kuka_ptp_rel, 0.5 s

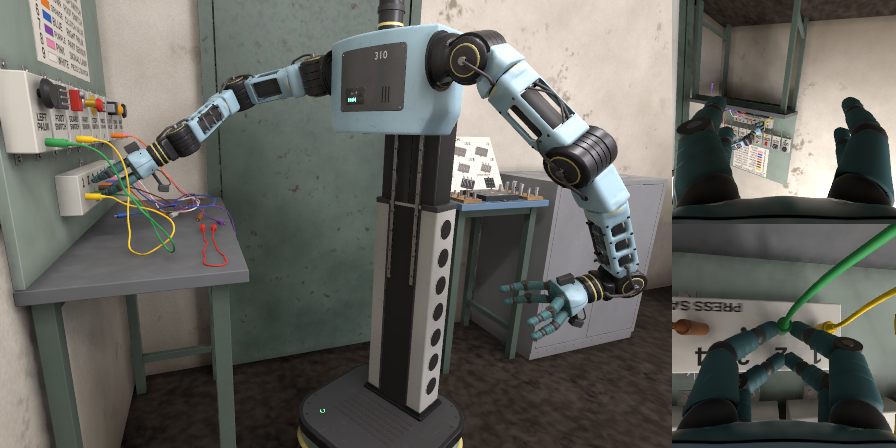R joints 69 73 -99 102 4 -45 8, 595 -429 958, 82 -28 -49, 31 95 -2, 9, tips 19 -12 129, 19 13 130, -19 6 127, -19 -5 127. L joints -14 50 -118 43 67 98 -97, 3 365 724, 64 -67 -39, 68 72 -12, 112, tips 19 66 131, 19 -66 131, -19 -66 131, -19 66 131. Torso joints 761. Base. Camera 844 626 1101, -69 -69 -24, -71 70 2

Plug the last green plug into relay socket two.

R: PTP_REL {A1 0.17, A2 -0.85, A3 0.19, A4 -1.80, A5 0.67, A6 0.94, A7 -0.58}
R: GRIP(0.0)
R: SET_thumb({thumb_x -0.3, thumb_y 8.9, thumb_z -5.9})
R: SET_index({index_x 0.0, index_y -14.4, index_z -11.1})
R: SET_middle({middle_x 0.0, middle_y -14.1, middle_z -9.9})
R: SET_ring({ring_x 0.0, ring_y 13.6, ring_z -10.2})
L: PTP_REL {A1 0.10, A2 0.12, A3 -0.03, A4 0.23, A5 -0.04, A6 -0.10, A7 -0.06}
